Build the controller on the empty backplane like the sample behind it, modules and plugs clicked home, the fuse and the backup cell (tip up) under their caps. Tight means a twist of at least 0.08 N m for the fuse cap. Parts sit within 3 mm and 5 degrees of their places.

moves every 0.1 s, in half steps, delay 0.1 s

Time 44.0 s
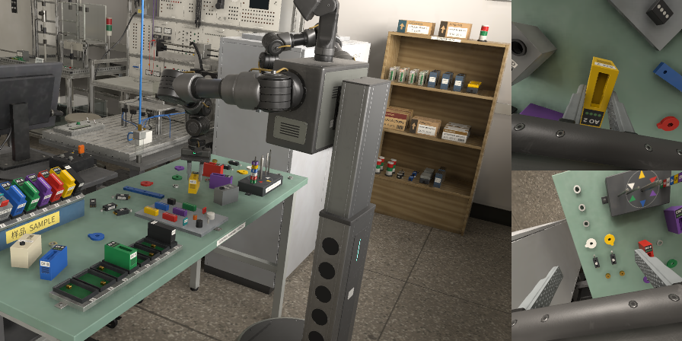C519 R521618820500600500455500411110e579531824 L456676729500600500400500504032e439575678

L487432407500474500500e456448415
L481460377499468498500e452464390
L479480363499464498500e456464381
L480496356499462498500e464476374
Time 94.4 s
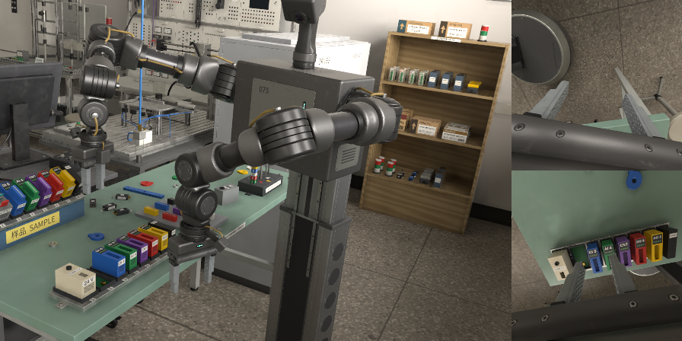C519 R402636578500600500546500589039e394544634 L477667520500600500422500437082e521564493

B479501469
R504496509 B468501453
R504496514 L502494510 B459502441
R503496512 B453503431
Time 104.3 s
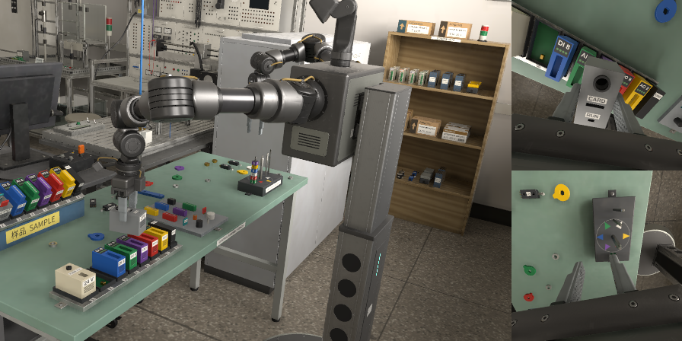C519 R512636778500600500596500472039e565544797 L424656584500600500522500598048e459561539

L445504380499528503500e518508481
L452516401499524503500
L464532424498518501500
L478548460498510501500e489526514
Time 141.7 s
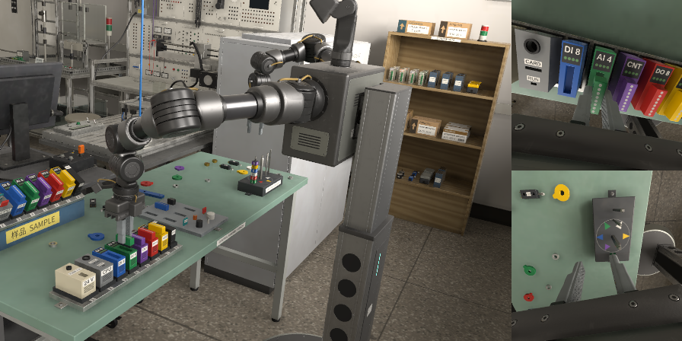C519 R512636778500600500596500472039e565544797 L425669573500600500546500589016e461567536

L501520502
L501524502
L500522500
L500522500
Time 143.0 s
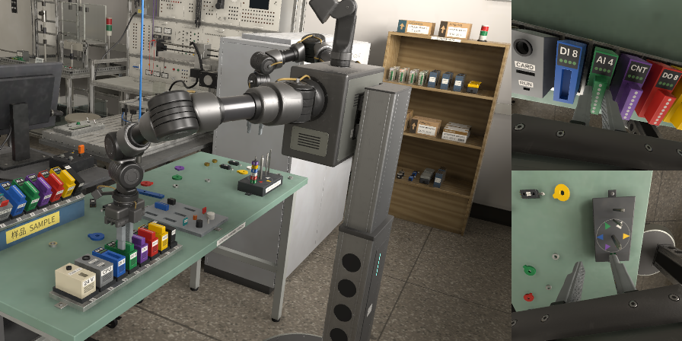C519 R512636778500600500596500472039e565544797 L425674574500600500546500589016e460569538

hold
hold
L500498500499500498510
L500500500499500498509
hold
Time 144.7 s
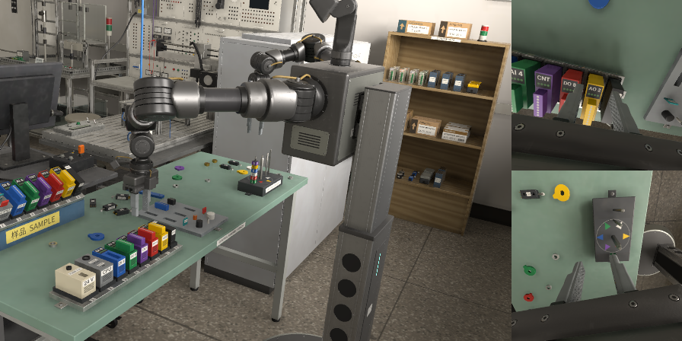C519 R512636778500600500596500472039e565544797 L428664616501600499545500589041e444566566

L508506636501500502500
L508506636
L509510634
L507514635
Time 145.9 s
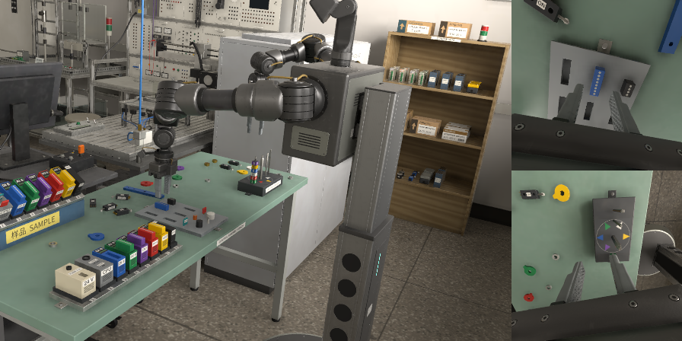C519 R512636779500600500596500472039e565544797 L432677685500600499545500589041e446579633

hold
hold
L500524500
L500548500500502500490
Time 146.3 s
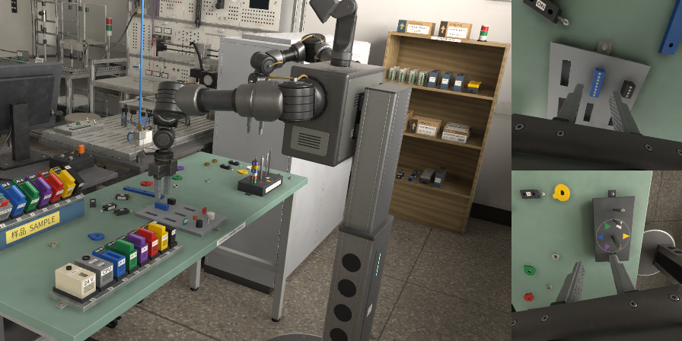C519 R512636779500600500596500472039e565544797 L432678685500600500546500589041e446579633

L501560497
L499550498
L500530500
hold
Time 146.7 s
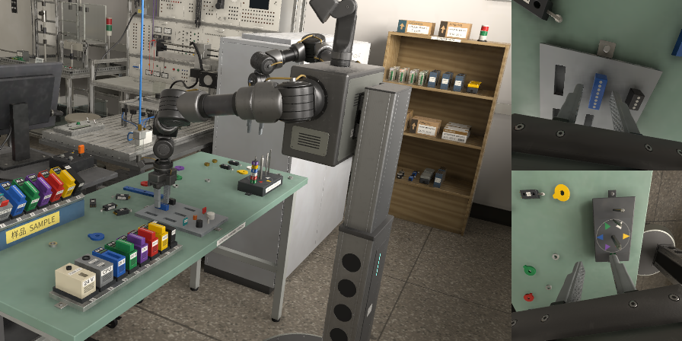C519 R512636779500600500596500472039e565544797 L432688685500600500546500589041e448586635

hold
L500498500500498500478
hold
L500500500500500500500
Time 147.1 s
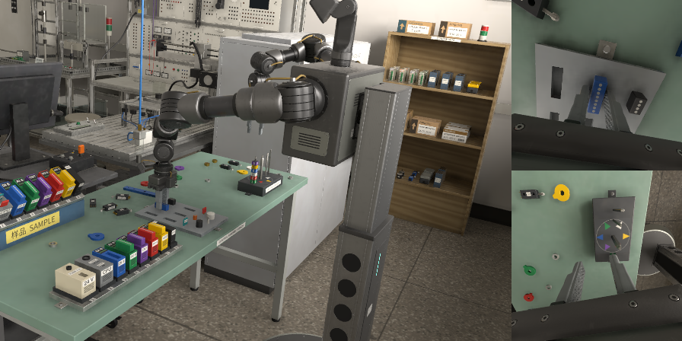C519 R512636779500600500596500472039e565544797 L432689685500600500546500589024e448587636

hold
hold
hold
L500476500e494476496
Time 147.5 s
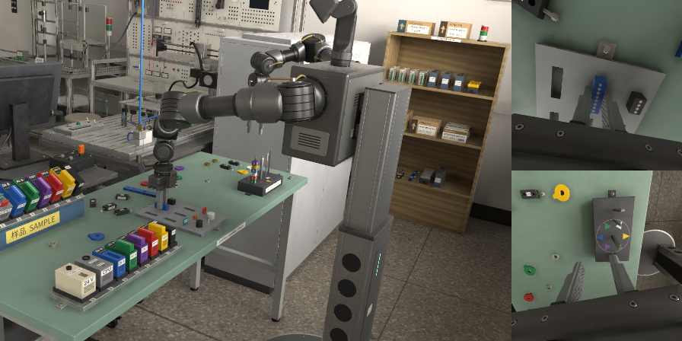C519 R512636779500600500596500472039e565544797 L432689685500600500546500589016e448587636

L500450500
L500418500
L502402495
L497394479
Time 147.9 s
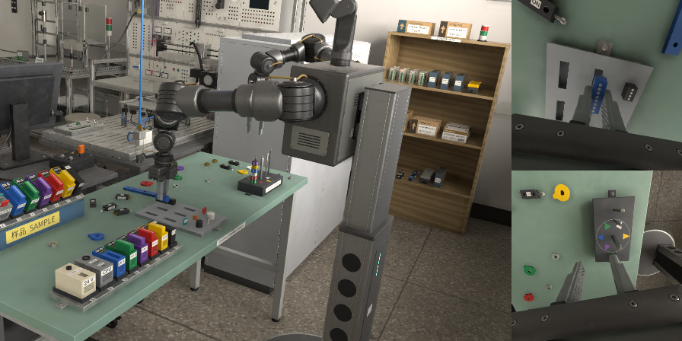C519 R512636779500600500596500472039e565544797 L432678685500600500546500589016e446581634

L495404454
L492430416
L489456387
L488480368
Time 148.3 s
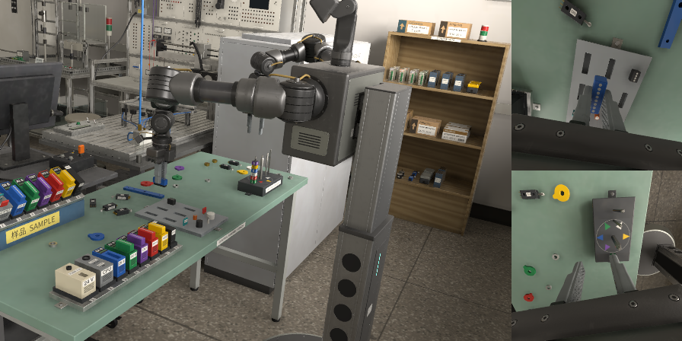C519 R512636779500600500596500472039e565544797 L431661674499600500546500589016e441568622

L486492364e487482370
L487498361
L489500365
L487500366
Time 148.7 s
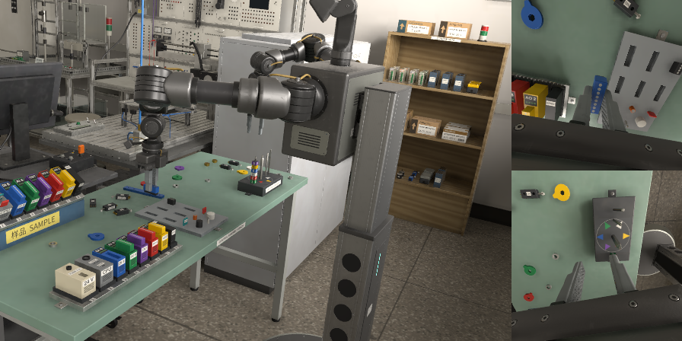C519 R512636778500600500596500472039e565544797 L428659650500600500546500589016e438564596

L486500364
L486500364
L488500363
L488500363e544492391
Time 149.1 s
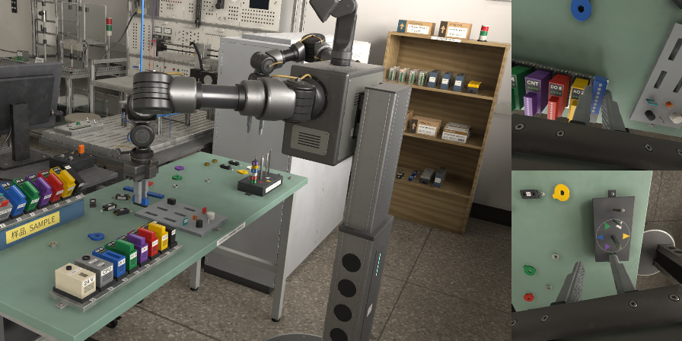C519 R512636778500600500596500472039e565544797 L425659619500600500546500589016e442564570

L487500366
L487500366
L486500364
L487500366
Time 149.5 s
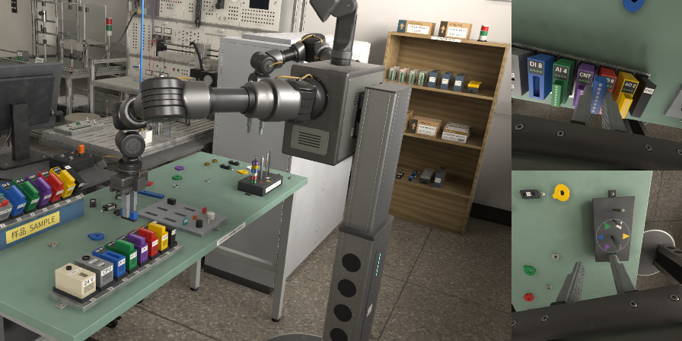C519 R512636779500600500596500472039e565544797 L422659592500600500546500589016e452563549

L488504370
L490516388
L493526414
L494542452
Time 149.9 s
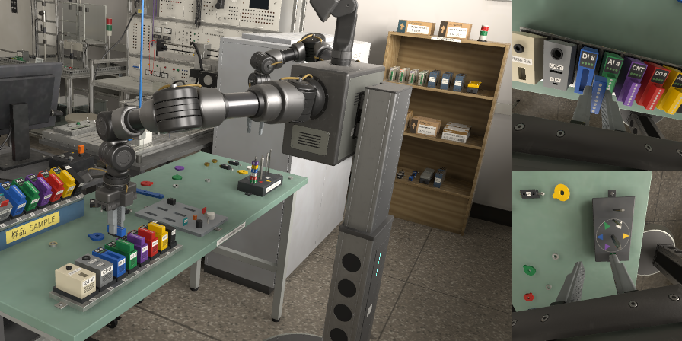C519 R512636778500600500596500472039e565544797 L420661567500600500546500589016e462565535

L497548484
L499536498
hold
hold
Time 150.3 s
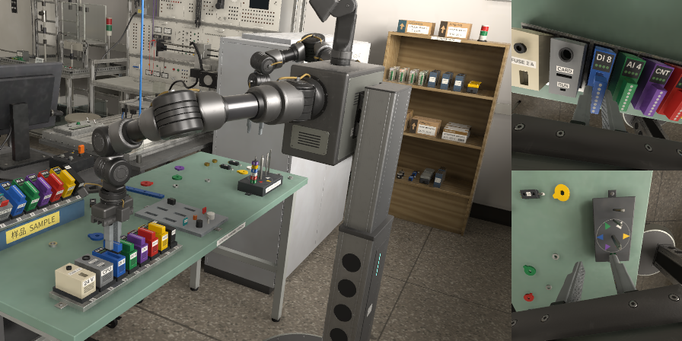C519 R512636779500600500596500472039e565544797 L419669563500600500546500589016e463568534

hold
hold
L501510502
L501520502499500498500
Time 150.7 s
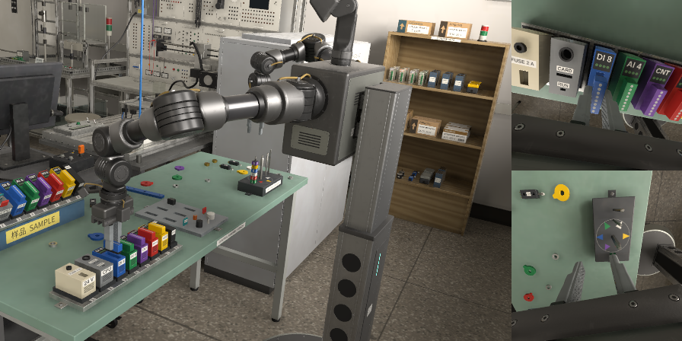C519 R512636778500600500596500472039e565544797 L420669563500600500546500589016e463568534

L500524500
L500522500
L500522500
L500524500
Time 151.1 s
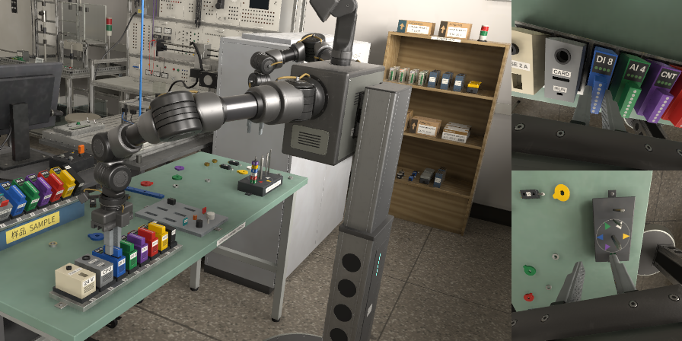C519 R512636779500600500596500472039e565544797 L420673563501600499546500589016e462569536

L500522500
hold
hold
L500508500
L500500500
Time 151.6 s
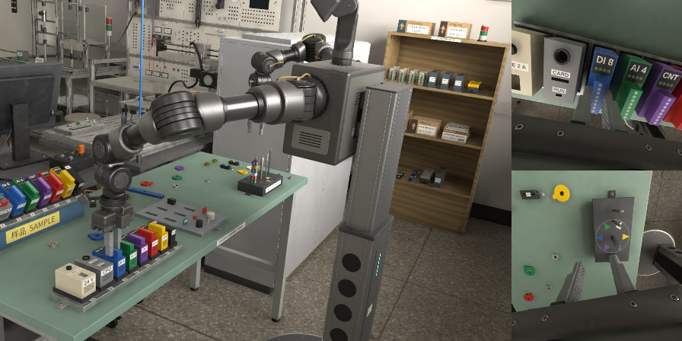C519 R512636779500600500596500472039e565544797 L420674563500600499546500589016e461570536

L500498500
hold
hold
hold
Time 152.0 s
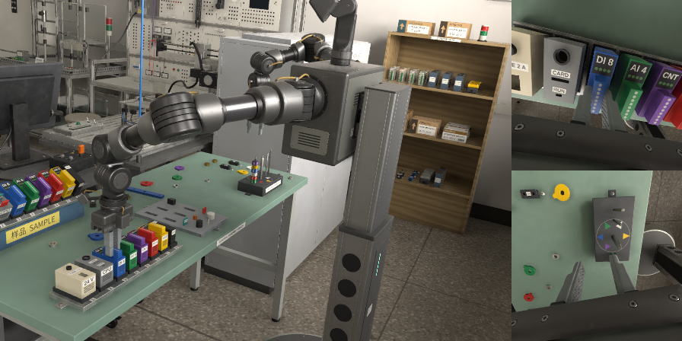C519 R512636778500600500596500472039e565544797 L420674563501600500546500589016e462570536

hold
L500498500500500500510
L500500500500500500509
hold
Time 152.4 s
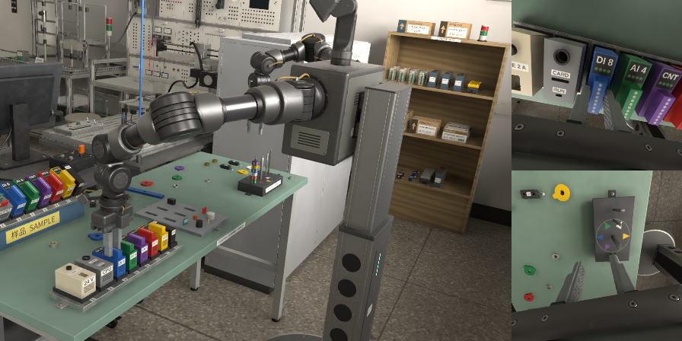C519 R512636778500600500596500472039e565544797 L419673563501600500546500589021e462570536

L501498502
L502478504
L503458512
L507454545e493478505
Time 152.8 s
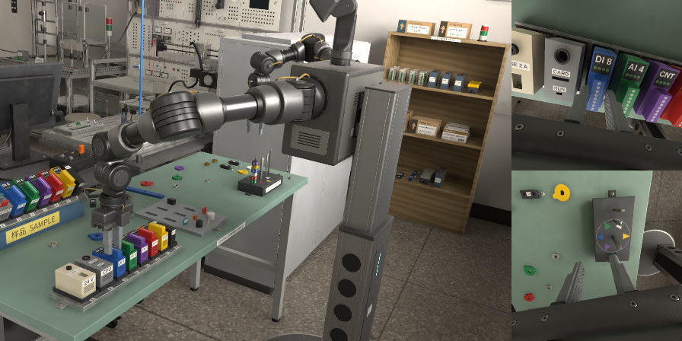C519 R512636779500600500596500472039e565544797 L420671563501600499546500589025e462569536

L512464587500500500516
L516478620
L516490631
L517496632e446496576
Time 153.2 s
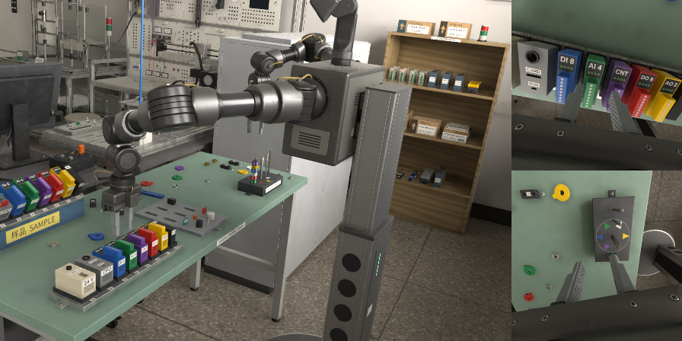C519 R512636778500600500596500472039e565544797 L422664581500600499546500589041e458566540

L520500633e445494588
L520500633
L520500633
L520500633
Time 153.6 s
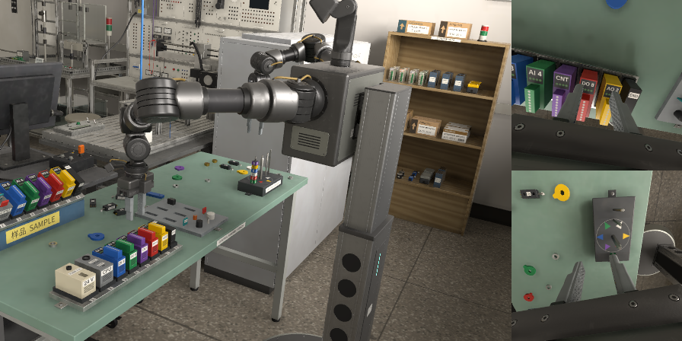C519 R512636778500600500596500472039e565544797 L426664608500600499546500589041e447565557

L519502632
L517502632e470506616
L519504632e477504622
L520504633501500502500e485506625
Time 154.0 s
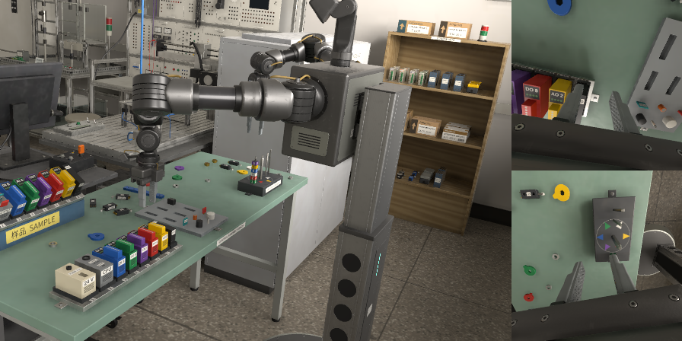C519 R512636778500600500596500472039e565544797 L430665635501600499546500589041e440567580

L520506633e492510621
L519510632e504514623
L518512630
L517512632
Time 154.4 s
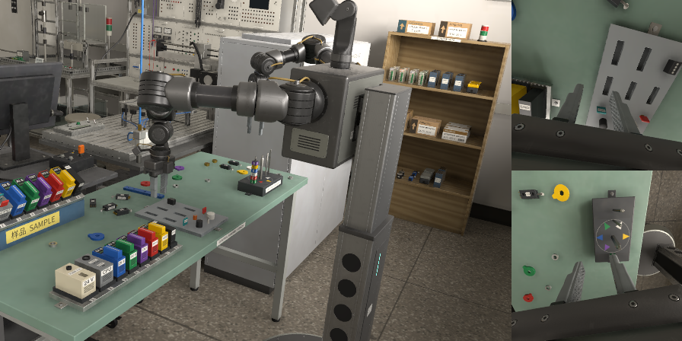C519 R512636779500600500596500472039e565545797 L434666662500600499546501589041e438569605

L519524627
L518528625
L517534617
L514540590
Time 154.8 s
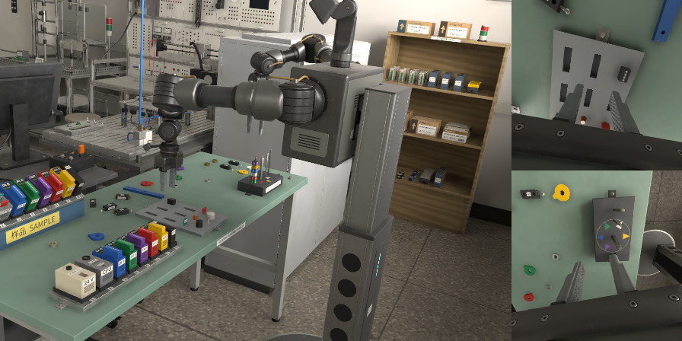C519 R512636779500600500596500472039e565544797 L437671688500600499546501589041e444574631

L509542560
L503528527503500501500
hold
L497500499
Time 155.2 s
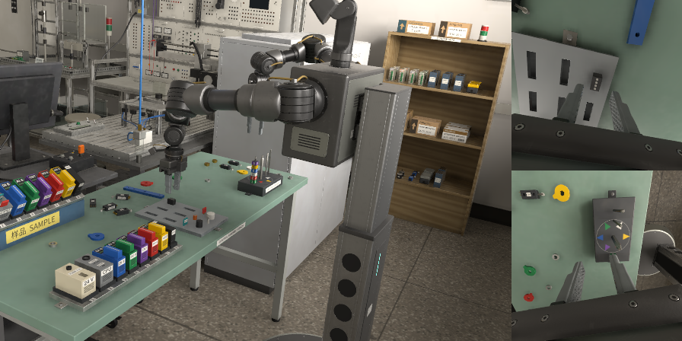C519 R512636779500600500596500472039e565544797 L439678699500600500546500589041e452580646

hold
hold
L500524500
L497546499500500500490
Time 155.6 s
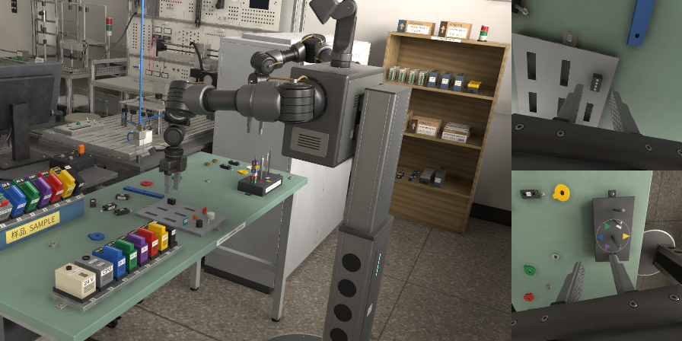C519 R512636779500600500596500472039e565544797 L439678699500600500546500589041e452580646

L499558498
L498548501
L501530497
hold
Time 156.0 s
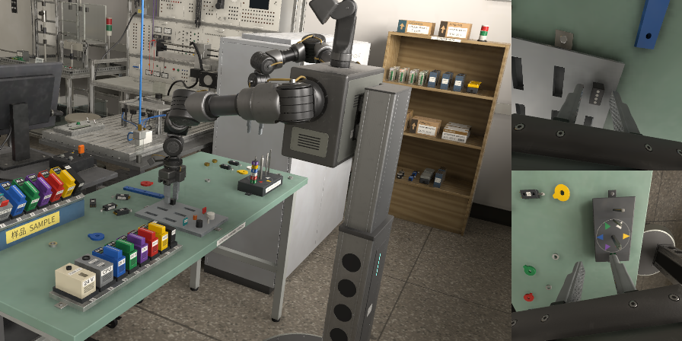C519 R512636779500600500596500472039e565544797 L439688698500600500546500589041e454587648

L500500500
hold
L500500500500500500471
hold
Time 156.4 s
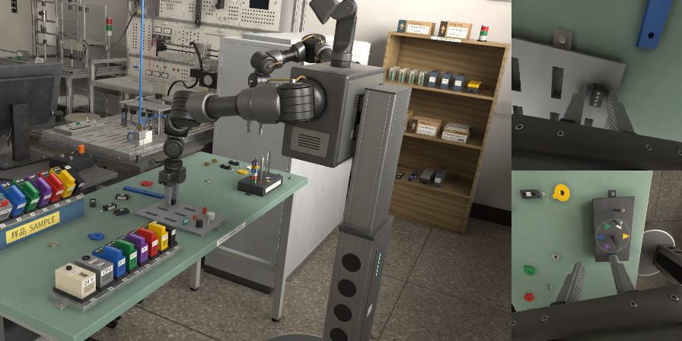C519 R512636779500600500596500472039e565544797 L439689698500600500546500589031e455588648

hold
hold
hold
L500476500
L500450500
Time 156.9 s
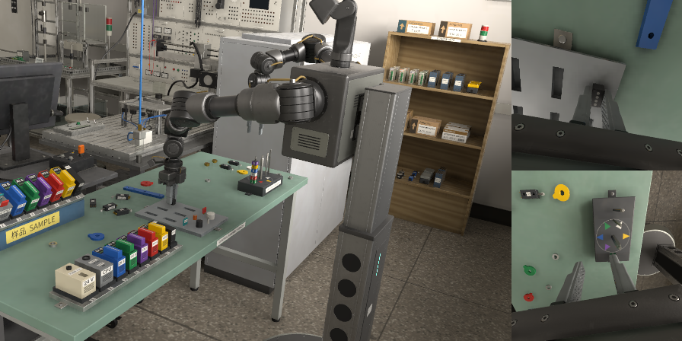C519 R512636779500600500596500472039e565544797 L439689698500600500546500589016e455588648

L500418500
L500404496
L497396479e471424465
L493404455e465428445
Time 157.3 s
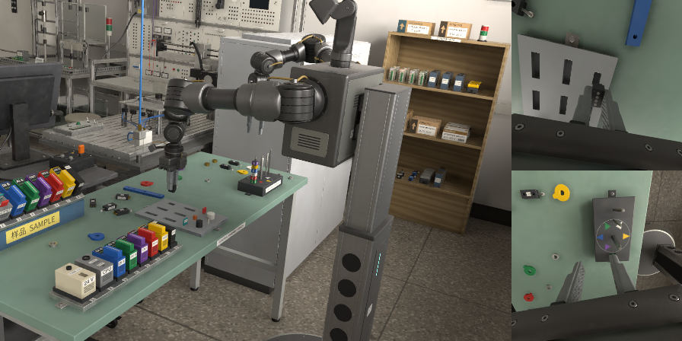C519 R512636779500600500596500472039e565544797 L439672698499600501546500589016e451579644

L486430419e459440413
Re500502500 L479458387e458464390
L475480369
L475492364
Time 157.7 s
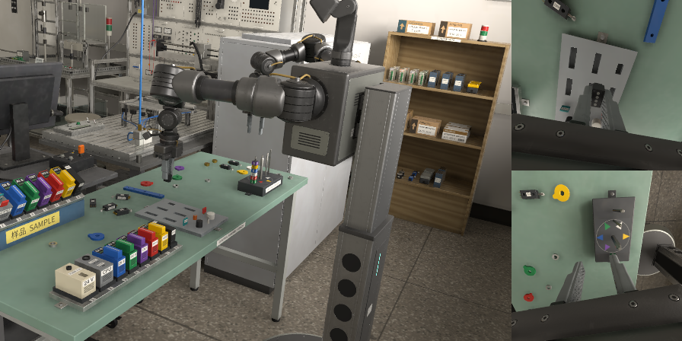C519 R512636779500600500596500472039e565544797 L436660684499600500546500589016e443567628

L477498364
L476500366
L477500368
L477500368e506488379
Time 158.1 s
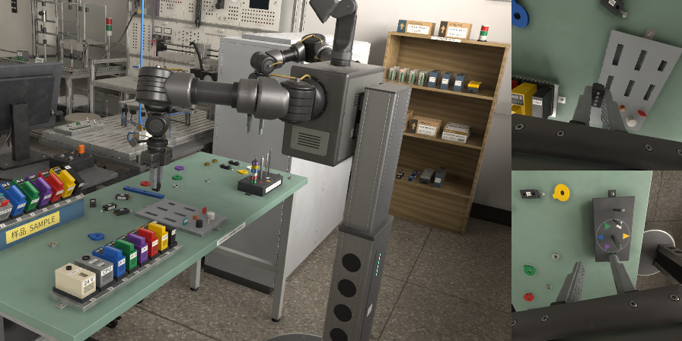C519 R512636779500600500596500472039e565544797 L430659653500600501546500589016e438565601

L476500366
L476500366
L476502366
L476500366
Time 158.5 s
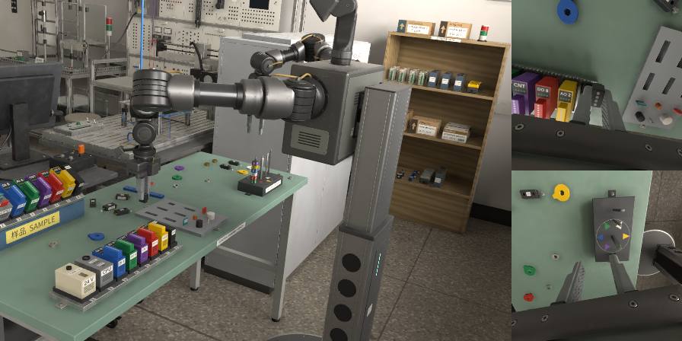C519 R512636779500600500596500472039e565544797 L426659630500600501546499589016e440563577

L475500364
L476498366
L475500364
L476500366
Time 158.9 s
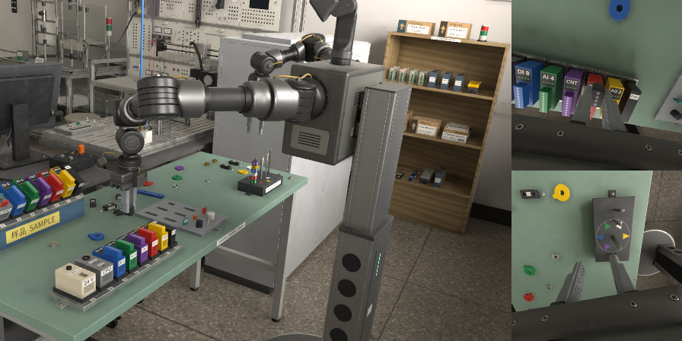C519 R512636779500600500596500472039e565544797 L421659603500600501546499589016e448564555

L476500366
L476498366
L477500368498500501500
L476500366
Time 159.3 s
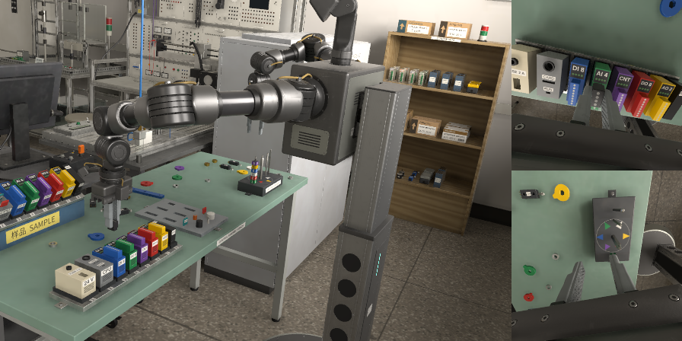C519 R512636778500600500596500472039e565544797 L415659572500600501546499589016e458565540

L476502366
L475506369
L479514383
L481522403
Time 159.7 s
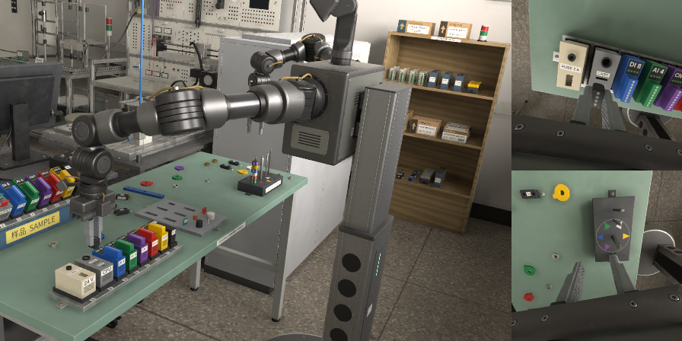C519 R512636778500600500596500472039e565544797 L411659549500600501546499589016e464566533

L489540439
L493550475
L498538496
hold
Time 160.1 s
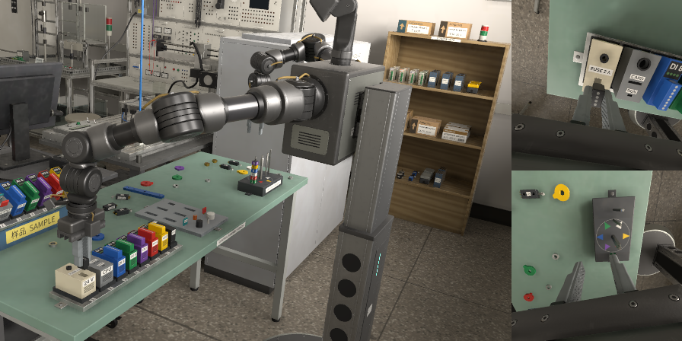C519 R512636778500600500596500472039e565544797 L408668535500600500546500589016e463569534

L501500502
hold
L500500500
hold
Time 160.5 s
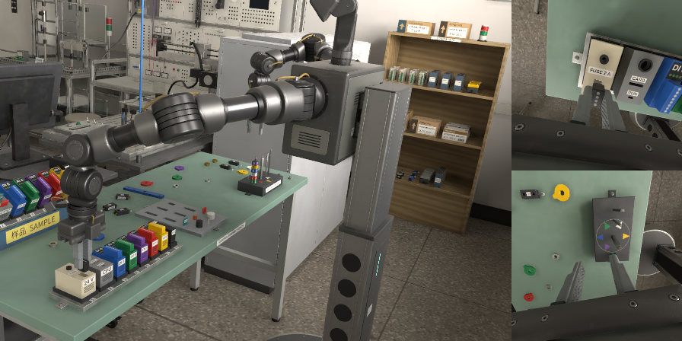C519 R512636778500600500596500472039e565544797 L408669535500600500546500589016e463570535

L500506500499500498500
L503512501498500496500
L503520501498500496500
L501524502
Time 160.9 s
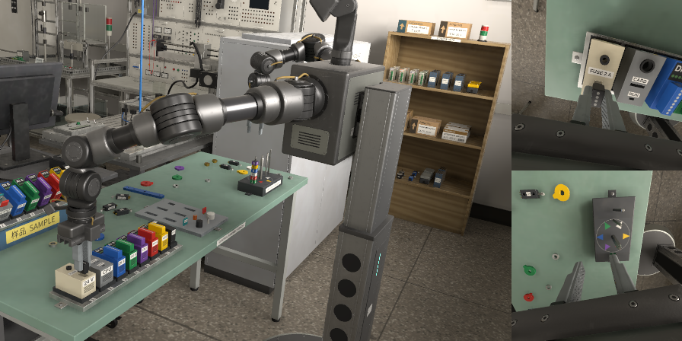C519 R512636778500600500596500472039e565544797 L408670535501600500546500589016e462571536

L500524500
L500524500
L500528500
hold
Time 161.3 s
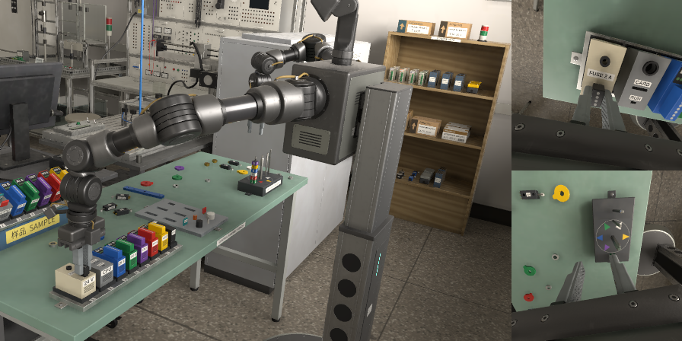C519 R512636779500600500596500472039e565544797 L408673535501600499546501589016e460572537

hold
hold
hold
L500508500
L500500500
